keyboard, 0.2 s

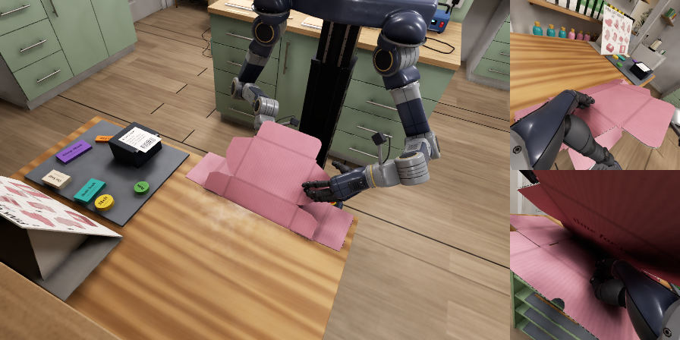R 67 764 674, 13 94 -31, -31 -26 -91, 0, tips 33 79 95, 30 117 118, 6 40 64, -10 38 59, -22 37 55. L 215 642 582, -43 55 72, 77 -20 61, 96, tips 15 13 123, 21 -105 124, 4 -106 125, -10 -107 121, -28 -103 103. Base. Camera 1609, 3 73 68, 100 -4 0

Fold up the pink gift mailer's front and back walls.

R> r1 w1 index 0 -3 1 L> d1 f1 l1
